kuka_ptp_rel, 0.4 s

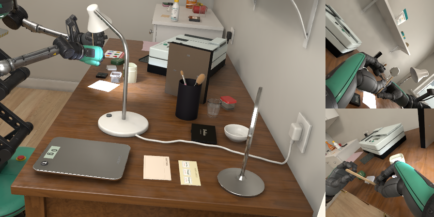R joints 22 30 -39 111 58 -36 45, 452 60 97, -16 87 -47, 98 18 1, 0, tips 15 40 125, 24 52 126, 6 53 126, -10 43 56, -22 42 51. L joints -12 36 -7 112 -20 31 137, 441 139 153, 19 -97 13, -96 -21 -21, 17, tips 15 -31 124, 24 -63 125, 6 -63 126, -10 -40 66, -21 -40 59. Torso joints 221. Base. Camera 737 -1382 529, 1 91 -41, 100 3 9

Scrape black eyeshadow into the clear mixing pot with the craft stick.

R: PTP_REL {A1 -0.93, A2 1.01, A3 -0.03, A4 -1.66, A5 9.95, A6 4.66, A7 -6.13}
L: PTP_REL {A1 1.93, A2 -2.44, A3 -4.19, A4 -1.58, A5 4.37, A6 -0.78, A7 4.98}
L: GRIP(17.5)
